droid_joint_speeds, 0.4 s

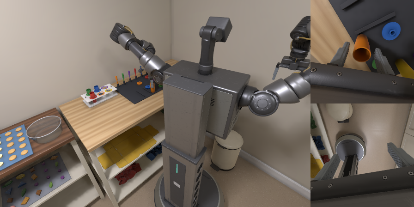R joints -31 140 54 119 -75 40 160, 427 -310 271, 0 0 -100, 0 -100 0, 110. L joints 9 123 -32 139 -52 7 80, 246 516 80, 0 0 -100, 76 65 0, 57. Torso joints 686. Base. Camera -635 -289 754, 60 54 -59, 63 -77 -7

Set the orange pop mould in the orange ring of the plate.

[0.00, 0.00, 0.00, 0.00, 0.00, 0.00, 0.00, 0.00, 0.00, 0.00, 0.00, 0.00, 0.00, 0.01, 0.00, 0.73, 0.000, 0.000, 0.000, 0.000]
